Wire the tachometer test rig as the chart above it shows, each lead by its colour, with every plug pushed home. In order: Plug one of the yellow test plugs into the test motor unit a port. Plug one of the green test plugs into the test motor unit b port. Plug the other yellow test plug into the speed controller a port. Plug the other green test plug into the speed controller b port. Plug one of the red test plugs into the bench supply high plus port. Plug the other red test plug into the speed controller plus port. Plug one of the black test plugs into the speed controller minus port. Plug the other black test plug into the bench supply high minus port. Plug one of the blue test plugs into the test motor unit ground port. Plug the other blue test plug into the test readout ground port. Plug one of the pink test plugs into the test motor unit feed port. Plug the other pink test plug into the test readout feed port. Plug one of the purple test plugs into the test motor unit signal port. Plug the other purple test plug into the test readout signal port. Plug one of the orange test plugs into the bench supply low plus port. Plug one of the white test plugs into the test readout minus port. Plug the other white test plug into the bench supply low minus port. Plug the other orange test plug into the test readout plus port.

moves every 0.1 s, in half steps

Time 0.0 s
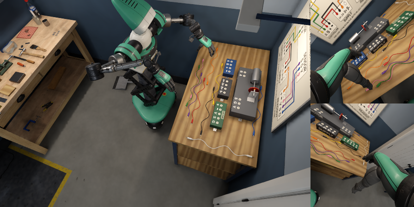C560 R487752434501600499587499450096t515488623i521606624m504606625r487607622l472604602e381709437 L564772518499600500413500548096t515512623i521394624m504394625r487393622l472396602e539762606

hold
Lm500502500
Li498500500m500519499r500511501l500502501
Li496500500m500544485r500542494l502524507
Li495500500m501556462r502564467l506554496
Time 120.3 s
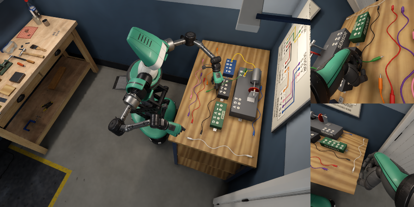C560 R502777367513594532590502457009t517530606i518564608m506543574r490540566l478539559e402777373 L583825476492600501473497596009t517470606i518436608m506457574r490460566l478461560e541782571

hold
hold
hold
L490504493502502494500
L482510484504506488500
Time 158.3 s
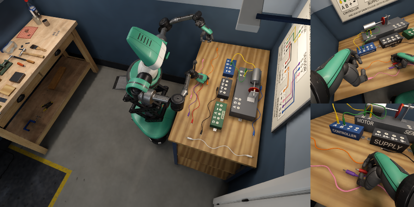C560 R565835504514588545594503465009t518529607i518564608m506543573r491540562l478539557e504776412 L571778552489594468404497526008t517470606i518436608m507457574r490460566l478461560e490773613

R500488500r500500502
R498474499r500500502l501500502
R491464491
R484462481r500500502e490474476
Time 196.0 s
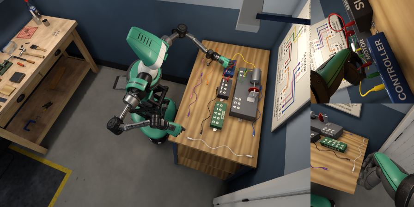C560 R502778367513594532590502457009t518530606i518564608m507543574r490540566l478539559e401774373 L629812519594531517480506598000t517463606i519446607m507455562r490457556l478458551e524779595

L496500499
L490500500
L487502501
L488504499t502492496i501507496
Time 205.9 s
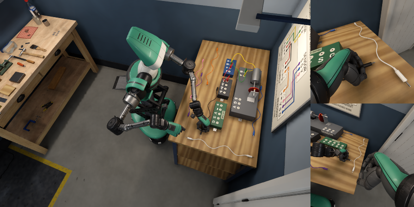C560 R502778367513594532590502457009t518530606i518564608m507543574r490540566l478539559e401775373 L549836382479588458409498542000t518465606i519444608m506456574r490460566l478460559e531788498

Lt500497498i501504498m500500497r500500497l501500498
L499504502t500496498
L499498502t500495498m500500497r500500497l500500498
L499490502t500494498i501505498m500500497r500500497l500500498
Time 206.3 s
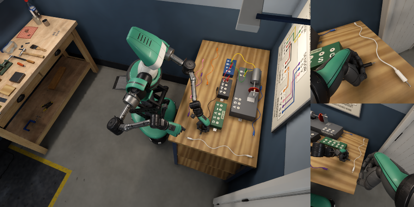C560 R502778367513594532590502457009t518530606i518564608m507543574r490540566l478539559e401775373 L549836382478588458409498542000t518464606i519444607m506456571r490460563l479460557e531788498

L500478500t500494497i501506497m500500497l500500498
L500462500t500495498i501505498m500500497r500500497l501499498e506476499
L499450502t500497499i500503499m500500497r500499497l501499498
L499448502m500500497l500499498
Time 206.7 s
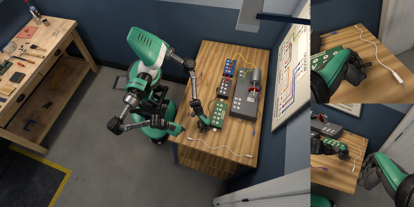C560 R502778367513594532590502457009t518530606i518564608m507543574r490540566l478539559e401775373 L548831382478588458409498542000t518464606i519444608m506456568r490460560l479460555e533784498

L500452500
L500466500r500499499l500500499
L500482500i500504498
hold
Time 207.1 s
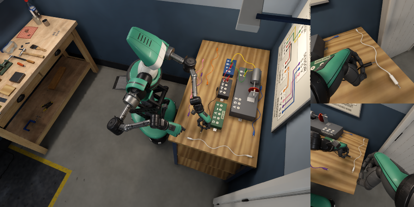C560 R502778367513594532590502457009t518530606i518564608m507543574r490540566l478539559e401775373 L548822382478588458409498542000t518464606i519444608m506456565r490459558l478459553e533781498

hold
L500500500
hold
hold
L506480512504502498500t500495498i501505498r500499499
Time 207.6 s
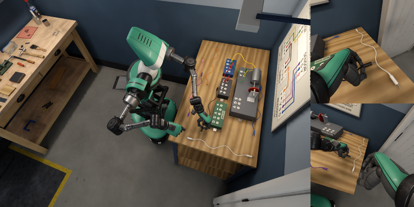C560 R502778367513594532590502457009t518530606i518564608m507543574r490540566l478539559e401775373 L548822382478588458409498542000t518464606i519445608m506456565r490459558l478459553e533781498

L511458525509504494500m500499499l500499499
L521436540515508493500i501506497m500499498r500499498e518446523
L523422549516510492500i501505497l500499499e520428527
L529416556519512491500t501494497i501506496l500500499e516432532
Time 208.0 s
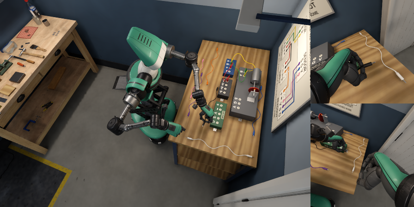C560 R502778367513594532590502457009t518530606i518564608m507543574r490540566l478539559e401775373 L553808391481593468412498547000t518464607i519445608m506455563r490458556l478458552e536772503

L528422560520512490500t501493497i501507496r499499499
L532438565522514487500t501492496i502508495
L534460572525516483500t501491495
L538480580526518482500t501490494i502509494
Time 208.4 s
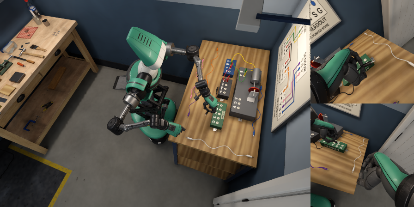C560 R502778367513594532590502457009t518530606i518564608m507543574r490540566l478539559e401775373 L559797404487598483416499555000t518463606i520446607m506455563r489457556l478458551e540763510

L542494585526518482500t501489494i501510495
L542500588527518480500
L542500588527518480500t501491496i501508496m500500499
L541498587525520479500t501490495i499509494
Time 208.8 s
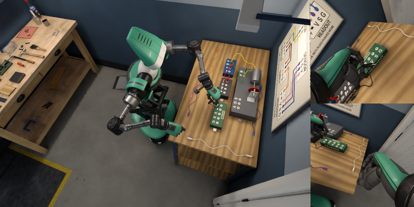C560 R502778367513594532590502457009t518530606i518564608m507543574r490540566l478539559e401775373 L569797425503600505426499567000t517462606i523447608m506455563r489457556l478458551e544760522

L541498587524520478500t502491496i498508495
L542500588524518478500t501494498i497505497
L541500589523518475500t502495498e506488566
L541500587522518474500e503488571
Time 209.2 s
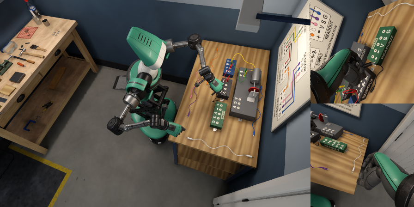C560 R502778367513594532590502457009t518530606i518564608m507543574r490540566l478539559e401775373 L578796444522596519436500576000t517462606i519447608m506455562r489457556l478458551e546759536

L541500587520518475500e499488573
L541500587520518475500
L540498588519518474500
L540500588517518473500
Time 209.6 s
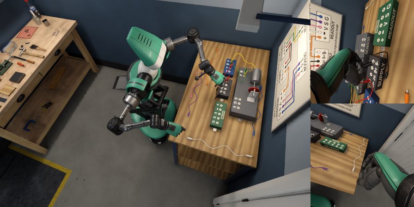C560 R502778367513594532590502457009t518530606i518564608m507543574r490540566l478539559e401775373 L588796463543586528446500584000t517462606i519447608m506455562r489457556l478458551e545758552

L540500588516518472500
L541500587517518470500
L541500587516518472500e473510582
L541500587514518471500e466512584
